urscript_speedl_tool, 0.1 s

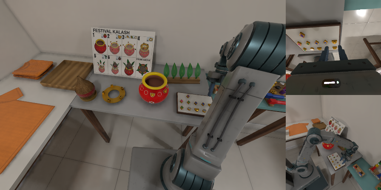R 383 474 398, -8 90 -42, 99 2 -15, 31. Base. Camera 557, 0 77 64, 100 0 0

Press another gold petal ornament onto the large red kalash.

speedl(in_tool([0.001, 0.005, 0.006, 0.00, 0.00, 0.00]), a=5)
rq_move(182)
set_base([0.000, 0.000, 0.00])
